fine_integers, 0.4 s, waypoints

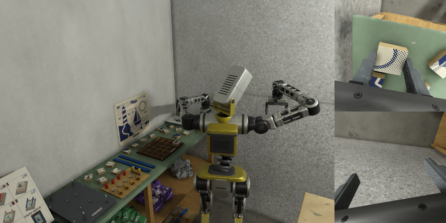R 313 -344 235, 0 0 -100, 0 100 0, 110. L 574 171 55, 0 0 -100, -92 38 0, 45. Base. Camera -1494 -64 920, 90 25 -35, 25 -97 -6
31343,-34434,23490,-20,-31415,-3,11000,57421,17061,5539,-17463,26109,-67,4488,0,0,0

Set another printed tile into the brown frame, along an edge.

31341,-34422,23492,-20,-31416,4,11000,50559,22684,6092,-24896,19184,-95,3489,-1,-2,1
